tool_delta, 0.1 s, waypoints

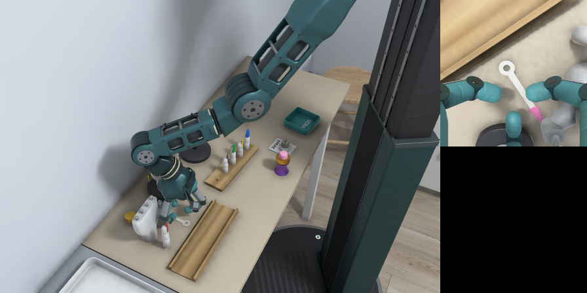R -113 970 764, -3 100 -2, -100 -3 -2, 31, tips 0 -23 136, 21 12 137, -20 12 136. Base. Camera 997, 0 69 72, 100 0 0

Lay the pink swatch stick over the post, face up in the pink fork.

R500500503500500500501t500500500i500500500m500500500 B500500501
